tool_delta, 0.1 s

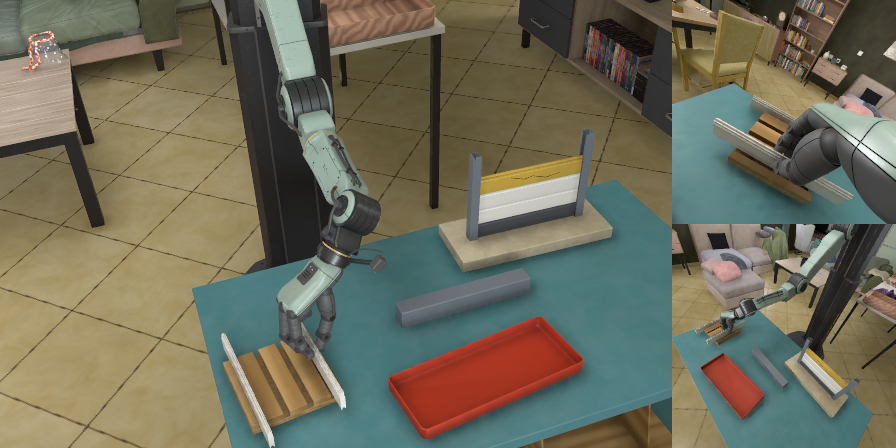R -113 1030 985, 4 98 -20, -90 -6 -43, 4, tips 20 44 148, 30 68 150, 8 67 150, -14 52 67. Camera 1900, -4 61 79, 100 7 0

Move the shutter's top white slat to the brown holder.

R500500507500500498496t501520493i498490496m499488494r500500500
